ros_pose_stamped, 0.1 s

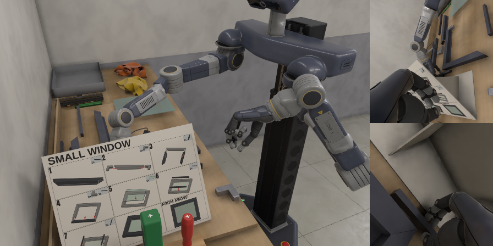R 699 74 39, 35 -5 -94, 2 100 -5, 18, tips 15 32 124, 24 68 126, 6 62 125, -10 42 56, -22 41 51. L 399 298 259, 42 7 -90, -46 87 -15, 5, tips 15 -37 125, 24 -57 125, 6 -57 125, -10 -41 66, -21 -39 59. Base. Camera 844 847 749, -39 -76 -51, -89 46 -1
right_pose: {position: {x: 0.6985, y: 0.0738, z: 0.0393}, orientation: {x: 0.004, y: 0.984, z: -0.027, w: 0.177}}
right_gripper: {position: 0.0182}
right_thumb: {thumb_x: 0.0154, thumb_y: 0.0318, thumb_z: 0.1235}
right_index: {index_x: 0.0244, index_y: 0.0677, index_z: 0.1256}
right_middle: {middle_x: 0.0062, middle_y: 0.0624, middle_z: 0.1248}
right_ring: {ring_x: -0.0098, ring_y: 0.0422, ring_z: 0.0562}
right_little: {little_x: -0.0216, little_y: 0.0409, little_z: 0.0511}
left_pose: {position: {x: 0.3988, y: 0.2985, z: 0.2593}, orientation: {x: -0.250, y: 0.943, z: -0.020, w: 0.219}}
left_gripper: {position: 0.0046}
left_thumb: {thumb_x: 0.0153, thumb_y: -0.0370, thumb_z: 0.1248}
left_index: {index_x: 0.0236, index_y: -0.0567, index_z: 0.1255}
left_middle: {middle_x: 0.0063, middle_y: -0.0567, middle_z: 0.1252}
left_ring: {ring_x: -0.0096, ring_y: -0.0406, ring_z: 0.0663}
left_little: {little_x: -0.0211, little_y: -0.0395, little_z: 0.0594}
base: {forward: 0.0000, left: 0.0000, turn_left: 0.000}

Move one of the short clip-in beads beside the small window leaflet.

right_pose: {position: {x: 0.6997, y: 0.0693, z: 0.0691}, orientation: {x: 0.013, y: 0.984, z: -0.029, w: 0.176}}
right_gripper: {position: 0.0194}
right_thumb: {thumb_x: 0.0154, thumb_y: 0.0308, thumb_z: 0.1235}
right_index: {index_x: 0.0244, index_y: 0.0667, index_z: 0.1256}
right_middle: {middle_x: 0.0062, middle_y: 0.0644, middle_z: 0.1248}
right_ring: {ring_x: -0.0098, ring_y: 0.0412, ring_z: 0.0582}
right_little: {little_x: -0.0216, little_y: 0.0399, little_z: 0.0531}
left_pose: {position: {x: 0.3993, y: 0.2988, z: 0.2592}, orientation: {x: -0.250, y: 0.943, z: -0.019, w: 0.219}}
left_gripper: {position: 0.0052}
left_thumb: {thumb_x: 0.0151, thumb_y: -0.0362, thumb_z: 0.1248}
left_index: {index_x: 0.0237, index_y: -0.0565, index_z: 0.1246}
left_middle: {middle_x: 0.0063, middle_y: -0.0563, middle_z: 0.1244}
left_ring: {ring_x: -0.0097, ring_y: -0.0407, ring_z: 0.0665}
left_little: {little_x: -0.0209, little_y: -0.0395, little_z: 0.0593}
